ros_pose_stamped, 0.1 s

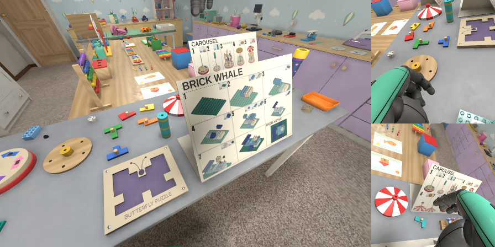R 544 15 394, 0 0 -100, 100 0 0, 96, tips 15 -12 123, 21 106 124, 4 106 125, -13 107 122, -28 104 102. L 241 537 114, -17 -32 -93, -89 46 1, 33, tips 15 -13 124, 15 -80 125, 7 -44 73, -10 -40 65, -22 -40 58. Base. Head 5 28. Camera 215 8 403, 71 8 -70, 8 -100 -2
right_pose: {position: {x: 0.5440, y: 0.0149, z: 0.3945}, orientation: {x: -0.707, y: -0.707, z: 0.000, w: 0.000}}
right_gripper: {position: 0.0960}
right_thumb: {thumb_x: 0.0149, thumb_y: -0.0120, thumb_z: 0.1231}
right_index: {index_x: 0.0211, index_y: 0.1056, index_z: 0.1242}
right_middle: {middle_x: 0.0039, middle_y: 0.1063, middle_z: 0.1253}
right_ring: {ring_x: -0.0125, ring_y: 0.1067, ring_z: 0.1216}
right_little: {little_x: -0.0282, little_y: 0.1044, little_z: 0.1022}
left_pose: {position: {x: 0.2413, y: 0.5373, z: 0.1138}, orientation: {x: 0.509, y: -0.841, z: 0.093, w: 0.159}}
left_gripper: {position: 0.0334}
left_thumb: {thumb_x: 0.0152, thumb_y: -0.0134, thumb_z: 0.1241}
left_index: {index_x: 0.0154, index_y: -0.0798, index_z: 0.1251}
left_middle: {middle_x: 0.0066, middle_y: -0.0438, middle_z: 0.0734}
left_ring: {ring_x: -0.0097, ring_y: -0.0403, ring_z: 0.0651}
left_little: {little_x: -0.0219, little_y: -0.0400, little_z: 0.0577}
base: {forward: 0.0000, left: 0.0000, turn_left: 0.000}
head: {pan: 0.086, tilt: 0.490}

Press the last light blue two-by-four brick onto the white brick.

right_pose: {position: {x: 0.5443, y: 0.0148, z: 0.3942}, orientation: {x: -0.707, y: -0.707, z: 0.000, w: 0.000}}
left_pose: {position: {x: 0.2944, y: 0.5307, z: 0.1042}, orientation: {x: 0.650, y: -0.743, z: 0.106, w: 0.119}}
left_gripper: {position: 0.0337}
left_thumb: {thumb_x: 0.0150, thumb_y: -0.0135, thumb_z: 0.1241}
left_index: {index_x: 0.0159, index_y: -0.0797, index_z: 0.1251}
left_middle: {middle_x: 0.0066, middle_y: -0.0444, middle_z: 0.0731}
left_ring: {ring_x: -0.0097, ring_y: -0.0404, ring_z: 0.0660}
left_little: {little_x: -0.0216, little_y: -0.0396, little_z: 0.0586}
base: {forward: 0.0002, left: 0.0000, turn_left: 0.000}
